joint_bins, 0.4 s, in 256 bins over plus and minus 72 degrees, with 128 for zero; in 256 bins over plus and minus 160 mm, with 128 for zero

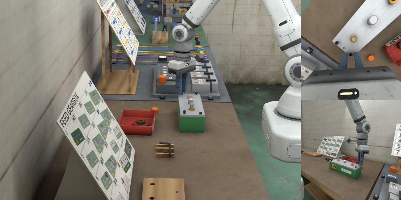R joints 23 24 120 0 36 -166, 470 -171 85, 0 0 -100, 59 81 0, 20. Torso joints 525. Base. Camera 408 1660 672, 9 -94 -33, -99 -10 1

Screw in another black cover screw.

128 128 128 128 128 128 1 128 128 128 128
